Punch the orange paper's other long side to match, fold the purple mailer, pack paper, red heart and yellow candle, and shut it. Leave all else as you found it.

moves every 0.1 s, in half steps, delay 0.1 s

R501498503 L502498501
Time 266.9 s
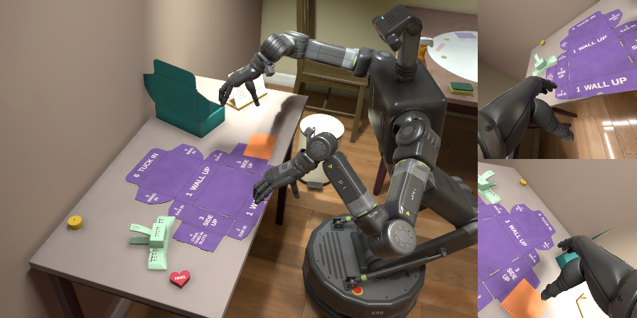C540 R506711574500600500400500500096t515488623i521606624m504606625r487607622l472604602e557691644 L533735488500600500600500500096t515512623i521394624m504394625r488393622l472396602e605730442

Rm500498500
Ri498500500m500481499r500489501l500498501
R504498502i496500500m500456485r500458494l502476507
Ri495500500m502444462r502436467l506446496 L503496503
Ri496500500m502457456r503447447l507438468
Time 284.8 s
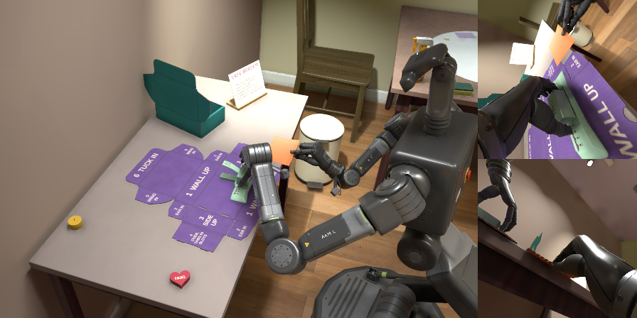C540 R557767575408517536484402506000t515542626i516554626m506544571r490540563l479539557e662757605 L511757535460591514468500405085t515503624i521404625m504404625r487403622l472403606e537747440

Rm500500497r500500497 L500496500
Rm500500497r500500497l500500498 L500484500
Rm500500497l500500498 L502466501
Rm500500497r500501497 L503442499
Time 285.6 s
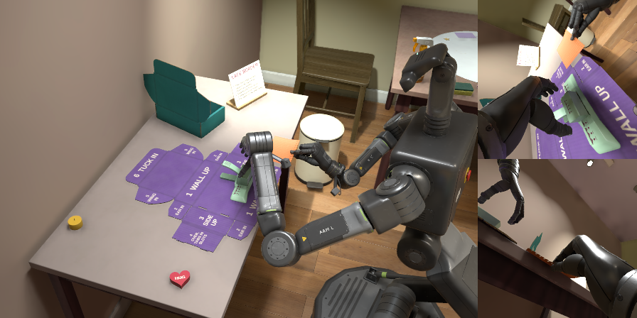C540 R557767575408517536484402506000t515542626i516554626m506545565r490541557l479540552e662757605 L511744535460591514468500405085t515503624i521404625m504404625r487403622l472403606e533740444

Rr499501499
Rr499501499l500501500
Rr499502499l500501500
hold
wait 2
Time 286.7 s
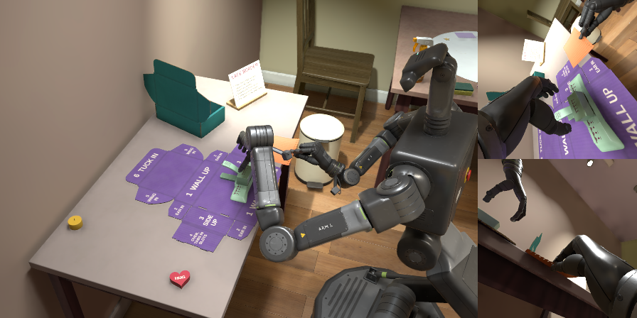C540 R557765575408517536484402506000t515542626i516554626m506545563r490543556l478542551e662756606 L509742536463592510481503402074t516498624i521409625m504409625r487407622l472404606e533740446

R496452498 L481498507508462488500i500505500m500505500r500504500l500512503
R487450494494496499500 L481498509507460485500t500496500i500505500m500505500r500504500l500509501
R481454494488494497500 L481500507506462487500t500496500i500505500m500505500r500505500l500506500
R473460492485494493500 L481500507508462488500t500496500i500505500m500505500l500504500
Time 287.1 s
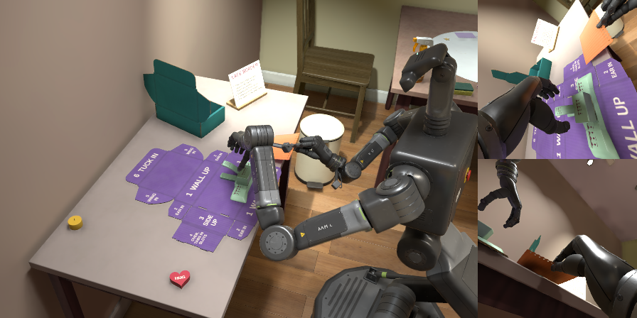C540 R555757575408519534483402509000t515542626i516554626m506545563r490543556l478542551e661754608 L505742537469595506507509401063t515493624i521415625m504415625r487412622l472417609e533741449

R469466490485494493500 L481500507508462488500t500496500i500505500m500505500r500505500l500505500
R467470490485494493500 L481500507508462486500t500496500i500505500m500505500r500505500l500506500
R469474490485494495500e472490503 L481500507507462485500t500496500i500505500m500505500r500505500
R469474490483494494500 L481498507506462487500t500496500i500505500m500505500r500505500l500505500
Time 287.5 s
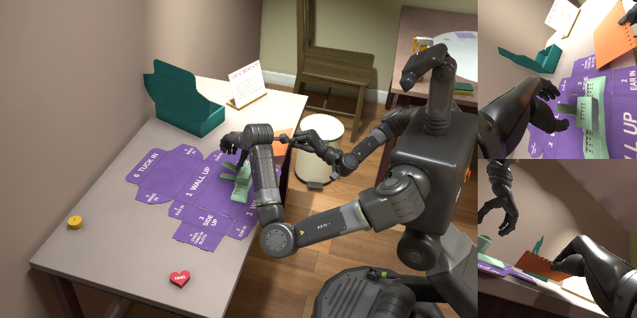C540 R549751573408526528478404517000t515542626i516554626m506545563r490543556l478542551e657753608 L502743539477597504532512406052t515488624i521421625m504421625r487418622l472423609e534743453

R469478490484492493500 L480498506506462487500t500496500i500505500m500505500r500505500l500506500
R469478490485494493500 L481500507508462488500t500496500i500505500m500505500r500505500
R469476490485494493500 L480500506508460488500t500495500i500505500m500505500r500505500l500505500
R474480490487494494500 L481498507508462488500t500495500i500505500m500505500r500506500l500505500
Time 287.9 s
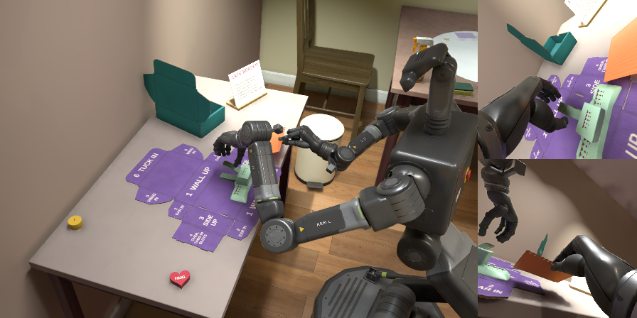C540 R543747571408533521473407526000t515543626i516554626m506545563r490543556l478542551e652751608 L498743540485599504556512418041t515484624i521427625m504427625r487424622l472429609e535743457

R481484494489496495500 L480498506506462487500t500495500i500505500m500505500r500506500l500505500
R486488496492498499500 L484498506505466489500t500495500i500505500m500505500r500506500l500505500
R493490497 L488500503504474491500t500495500i500505500m500505500r500506500l500505500
R496494498498498499500 L495498502504484495500t500495500i500505500m500505500r500506500l500505500
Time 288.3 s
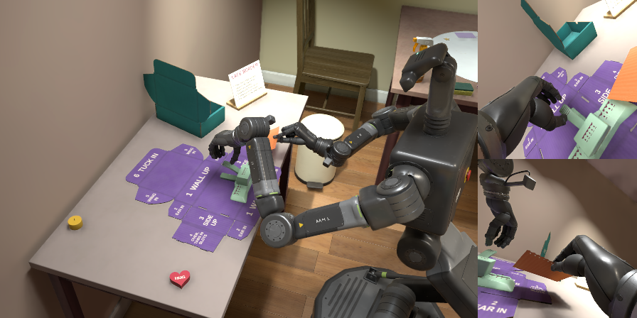C540 R539745570408537517470410532000t515543626i516554626m506545563r490543556l478542551e649751607 L494743542492600505575509434030t515478625i521433625m504433625r487431622l472435609e535742462

L498498499t500495500i500505500m500505500r500506500l501505500
Lt500495500i500505500m500505500r500506500l501505500
Lt500495500i500506500m500505500r500506500l500505500
Lt500494500i500506500m500505500r500506500l500505500
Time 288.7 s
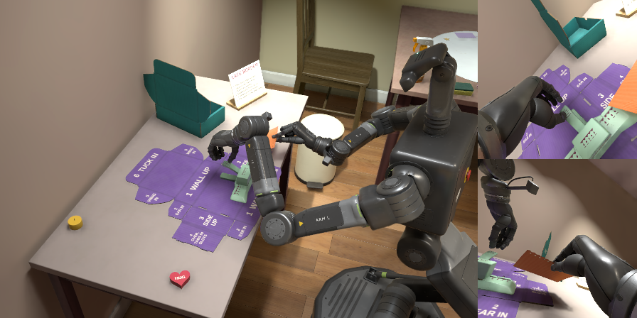C540 R539744570409537516469410532000t515543626i516554626m506545563r490543556l478542551e649750608 L494743542493600506578509438018t515472625i521439626m504439625r487438622l473441609e535743462

Lt500494500i500506500m500505500r500506500l500505500
Lt500494500i500506500m500505500r500506500
Lt500494500i500506500m500505500r500506500
Lt500494500m500505500
